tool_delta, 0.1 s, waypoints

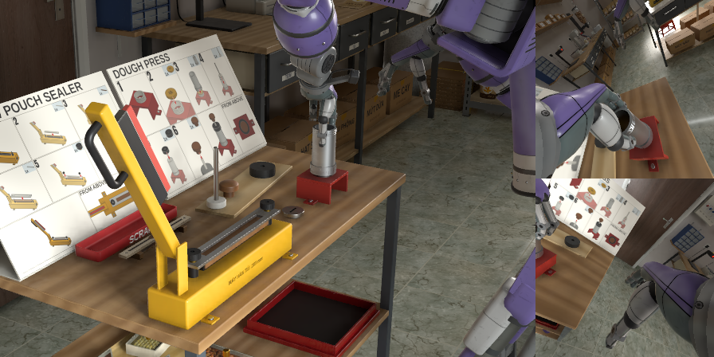R 322 564 1989, 0 100 0, -82 0 57, 96, tips 15 -12 123, 21 106 124, 4 106 125, -13 107 122. L 128 602 1800, 0 100 -1, -19 -1 -98, 43, tips 14 -17 124, 24 -75 125, 6 -75 125, -10 -42 56. Base. Camera 737, 0 36 93, 100 -1 0

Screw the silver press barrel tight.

R501500499500500500500 L500499499501499516485t502472493i498514497m500515496r499499500 B500500500
